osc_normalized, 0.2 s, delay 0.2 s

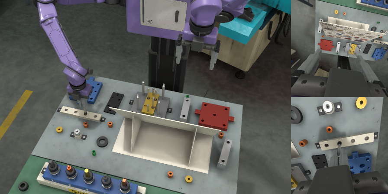R 453 -284 914, 0 0 -100, 0 -100 0, 6. L 499 184 1334, 0 0 -100, 0 -100 0, 94. Base. Camera 1202 211 1975, -62 -17 -77, -26 97 0

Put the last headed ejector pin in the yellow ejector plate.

[-0.137, 0.229, 0.090, 0.000, 0.000, 0.000, 0.99, 0.000, 0.000, 0.000, 0.000, 0.000, 0.000, -1.00, 0.000, 0.000, 0.000]
